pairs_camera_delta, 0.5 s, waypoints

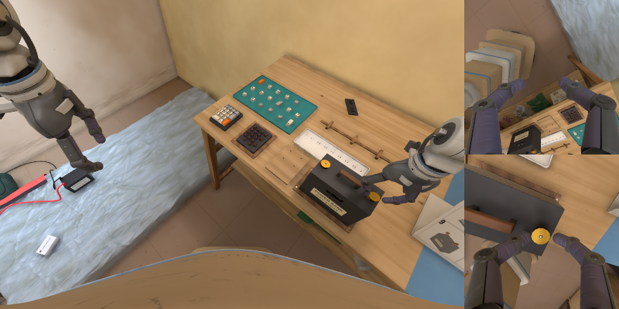R 377 107 514, 0 54 84, 90 37 -24, 30, tips 0 -24 146, 0 24 147. L -261 -8 385, 0 54 84, -26 -81 52, 47, tips 0 32 146, 0 -32 147. Base. Head 0 57. Camera 644, 0 -54 -84

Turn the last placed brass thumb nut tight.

R: position x=-1 y=+3 z=+6 rotation rx=+0.2 ry=-35.3 rz=-55.2 grip=+1 thumb thumb_x=+0 thumb_y=+0 thumb_z=+0 index index_x=+0 index_y=-1 index_z=+0 | L: position x=+0 y=+0 z=+0 grip=-1 thumb thumb_x=+0 thumb_y=+0 thumb_z=+0 index index_x=+0 index_y=+0 index_z=+0 | base forward=+0 left=+0 turn_left=+0.0
